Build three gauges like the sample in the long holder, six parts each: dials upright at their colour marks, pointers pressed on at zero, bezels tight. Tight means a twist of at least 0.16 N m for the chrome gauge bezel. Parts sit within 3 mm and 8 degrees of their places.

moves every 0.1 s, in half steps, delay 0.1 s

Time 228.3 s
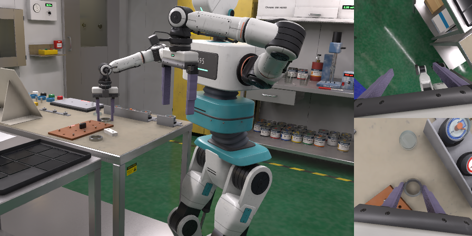C515 R412628704501600500596499526059e479539728 L503564517500600500447500585128e570508484

R500436502500492500500e517506505
R501426506500484500500
R504438523500476500500
R507458540502468498500
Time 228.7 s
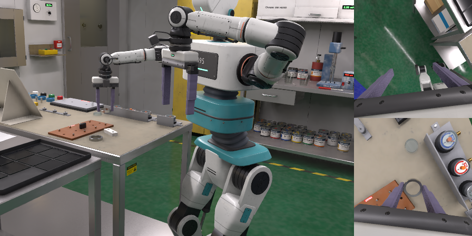C515 R412615704500600500595500532059e482540729 L503564517500600500447500585128e570508484

R507474552500464500500
R510486557500464500500
R509494559500464500500
R509496561502462500500e517506505
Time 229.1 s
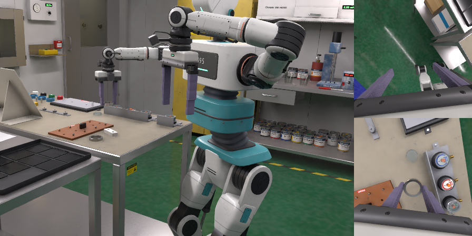C515 R414608717500600500581500558059e487540731 L503564517500600500447500585128e570508484

R509498561502462500500e515508505
R509500561502464500500e513504505
R509502561502464498500e514502503
R509502561500464498500
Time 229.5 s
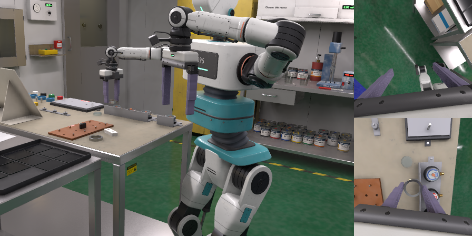C515 R416608730500600500561499579059e491541732 L503564517500600500447500585128e570508484

R509504561500464500500
R509506559502464500500
R510512557502462500500
R507522550500464500500
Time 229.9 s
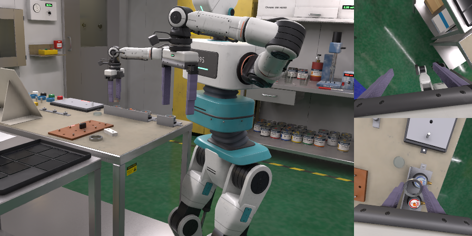C515 R418609743501600501537499593059e492541733 L503564517500600500447500585128e570507484

R504528533500474500500
R501530514502484500500
R500520502502492500500
R500508498
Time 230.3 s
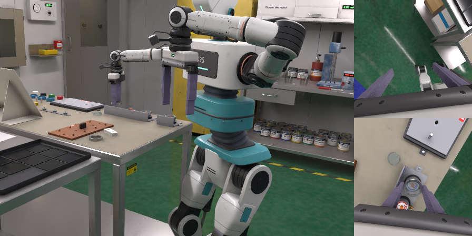C515 R419615749501600501521499598059e492540733 L503564517500600500447500585128e570507484

hold
hold
hold
R500506500
R500514500e504508499
